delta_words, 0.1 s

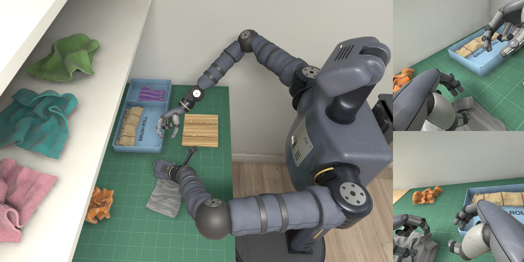R -124 950 744, -10 64 -76, -99 0 13, 29, tips 15 25 124, 24 69 125, 6 69 125, -9 40 66, -21 39 59. L -122 1009 615, 1 92 40, 92 15 -37, 38, tips 15 -20 124, 24 -74 125, 6 -74 125, -10 -41 65, -22 -39 60. Base. Camera 1840, 0 78 63, 100 0 0

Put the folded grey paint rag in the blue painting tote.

R right 0 open 1t500500500i500500500m500500500r500500500l500500500 L left 4 down 11 away 5 tipnear 1 cw 2 open 7t500504500i500497500m500497500r500500500l500500499 B500500500
